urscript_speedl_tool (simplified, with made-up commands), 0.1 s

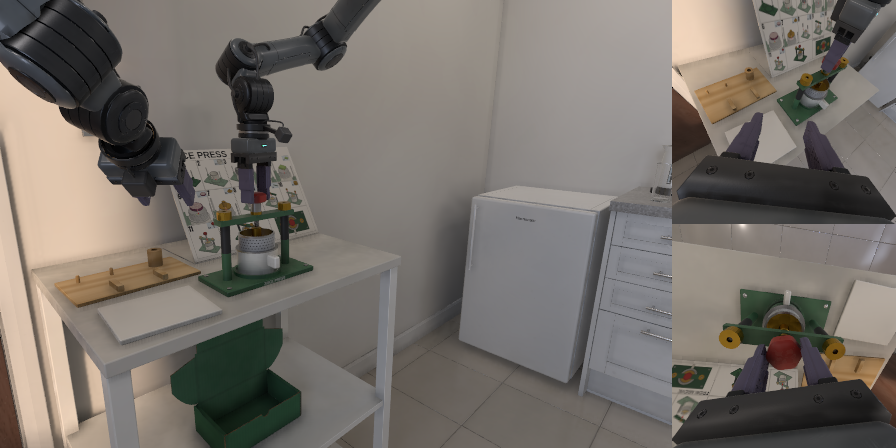R -172 150 863, 0 100 0, -45 0 -89, 45. L -267 110 633, -4 61 79, 100 0 6, 58. Base. Camera 334, 0 24 97, 100 -1 0

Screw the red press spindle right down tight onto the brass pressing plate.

right: speedl(in_tool([0.000, 0.000, 0.000, 0.01, 0.00, 0.12]), a=5)
right: rq_move(160)
left: speedl(in_tool([0.000, 0.000, 0.000, 0.00, 0.00, 0.00]), a=5)
left: rq_move(98)
set_base([0.000, 0.000, 0.00])
